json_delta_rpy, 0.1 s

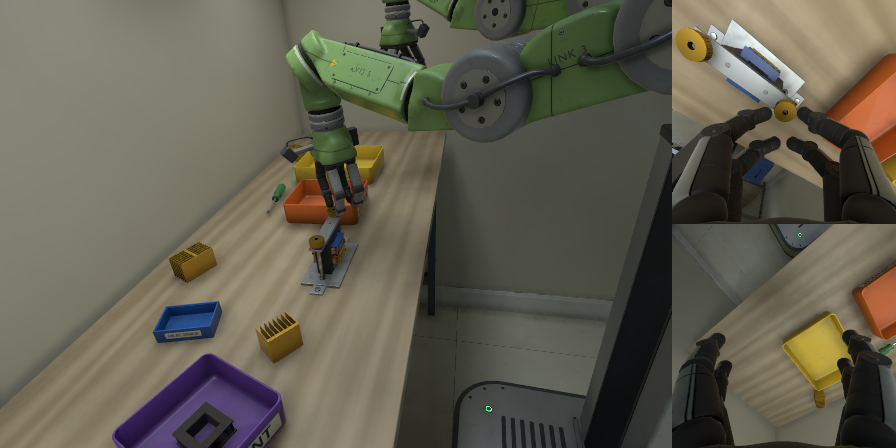R 408 -431 229, 0 0 -100, 55 84 0, 126, tips 18 -74 147, 18 74 147, -18 74 147, -18 -74 147. L 447 -23 99, -6 -4 -100, 63 -78 0, 27, tips 20 22 147, 18 -21 147, -18 -11 143, -18 11 143. Base. Camera 212 621 435, 32 -81 -49, -94 -31 -11

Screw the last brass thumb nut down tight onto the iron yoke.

{"left": {"position": {"x": 1.2, "y": 3.8, "z": 5.1}, "rotation": {"roll": 0.5, "pitch": -0.2, "yaw": 5.6}, "grip": 0.29, "middle": {"middle_x": 0.0, "middle_y": -1.4, "middle_z": 0.5}, "ring": {"ring_x": 0.0, "ring_y": 1.3, "ring_z": 0.0}}}
